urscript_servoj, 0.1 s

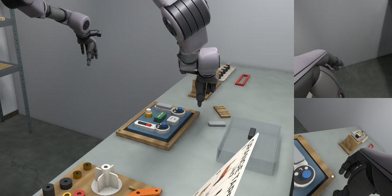R joints -29 38 86 32 -21 10, 293 -529 87, 1 0 -100, 99 -13 1, 36, tips 15 22 125, 23 73 125, 5 73 125, -11 40 66, -27 38 59. L joints 38 -17 32 151 37 -155, 622 -33 134, 0 0 -100, -100 0 0, 96, tips 15 12 123, 26 -105 124, 5 -106 125, -16 -106 122, -40 -102 103. Torso joints 737. Base. Camera -814 -395 569, 92 6 -40, 7 -100 1
servoj([-0.4999, 0.6650, 1.4988, 0.5633, -0.3670, 0.1771]) # right
rq_move(159) # right
set_thumb([0.015, 0.022, 0.125]) # right
set_index([0.023, 0.073, 0.125]) # right
set_middle([0.005, 0.073, 0.125]) # right
set_ring([-0.011, 0.040, 0.066]) # right
set_little([-0.027, 0.038, 0.059]) # right
servoj([0.6598, -0.3000, 0.5647, 2.6275, 0.6436, -2.7130]) # left
rq_move(0) # left
set_thumb([0.015, 0.012, 0.123]) # left
set_index([0.026, -0.105, 0.124]) # left
set_middle([0.005, -0.106, 0.125]) # left
set_ring([-0.016, -0.106, 0.122]) # left
set_little([-0.040, -0.102, 0.103]) # left
set_torso([0.737])
set_base([0.000, 0.000, 0.0000])

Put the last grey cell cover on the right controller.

servoj([-0.5038, 0.7798, 1.4079, 1.0525, -0.3124, -0.2699]) # right
set_index([0.023, 0.072, 0.125]) # right
set_middle([0.005, 0.072, 0.126]) # right
set_ring([-0.012, 0.040, 0.065]) # right
